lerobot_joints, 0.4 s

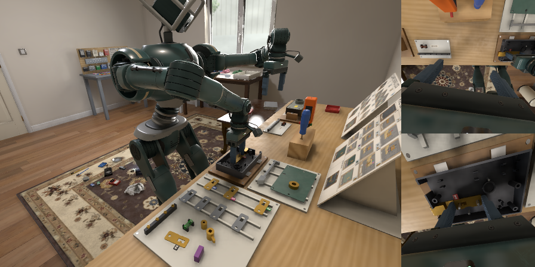R joints 95 12 -117 104 -91 64 -90, 371 -7 23, 0 0 -100, 1 -100 0, 60. L joints 89 55 -69 113 -81 110 -132, 401 237 246, -1 0 -100, -22 -98 0, 110. Torso joints 380. Base. Camera 699 -649 454, -57 71 -42, 79 61 -3
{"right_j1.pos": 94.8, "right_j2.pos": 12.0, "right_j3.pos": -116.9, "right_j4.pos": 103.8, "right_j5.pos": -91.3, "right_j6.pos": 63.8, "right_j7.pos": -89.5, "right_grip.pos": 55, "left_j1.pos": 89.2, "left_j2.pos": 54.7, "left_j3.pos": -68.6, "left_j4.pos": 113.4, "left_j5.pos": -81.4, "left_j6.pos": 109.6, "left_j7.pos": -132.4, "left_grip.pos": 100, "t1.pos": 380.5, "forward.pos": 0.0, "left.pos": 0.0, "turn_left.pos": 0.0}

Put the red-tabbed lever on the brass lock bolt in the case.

{"right_j1.pos": 94.8, "right_j2.pos": 12.0, "right_j3.pos": -116.9, "right_j4.pos": 103.9, "right_j5.pos": -91.3, "right_j6.pos": 63.8, "right_j7.pos": -89.0, "right_grip.pos": 68, "left_j1.pos": 89.2, "left_j2.pos": 54.7, "left_j3.pos": -68.5, "left_j4.pos": 113.4, "left_j5.pos": -81.4, "left_j6.pos": 109.6, "left_j7.pos": -132.4, "left_grip.pos": 100, "t1.pos": 380.4, "forward.pos": 0.0, "left.pos": -0.1, "turn_left.pos": 0.0}
